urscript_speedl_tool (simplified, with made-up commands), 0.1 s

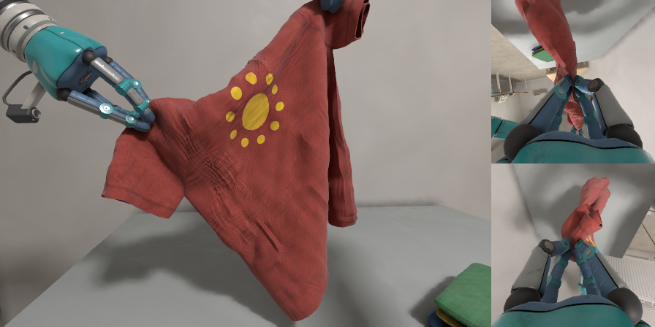R 117 -182 339, -15 94 29, -66 13 -74, 2, tips 0 -9 124, 6 0 127, 0 7 125, -9 0 124. L -140 -19 308, 73 63 27, -60 38 70, 2, tips 0 6 124, 7 0 128, 0 -9 125, -9 0 125. Base. Head -3 8. Camera 316, 0 14 99, 100 0 0

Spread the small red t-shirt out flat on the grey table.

right: speedl(in_tool([0.008, -0.019, 0.031, -0.13, -0.11, 0.01]), a=5)
right: rq_move(255)
right: set_thumb([0.000, 0.000, 0.000])
right: set_index([0.000, 0.000, 0.000])
right: set_middle([0.000, 0.000, 0.000])
right: set_ring([0.000, 0.000, 0.000])
left: speedl(in_tool([-0.061, 0.007, -0.074, -0.28, 0.29, 0.09]), a=5)
left: rq_move(255)
left: set_thumb([0.000, 0.000, 0.000])
left: set_index([0.000, 0.000, 0.000])
left: set_middle([0.000, 0.000, 0.000])
left: set_ring([0.000, 0.000, 0.000])
set_base([0.000, 0.000, 0.00])
set_head([0.00, 0.00])
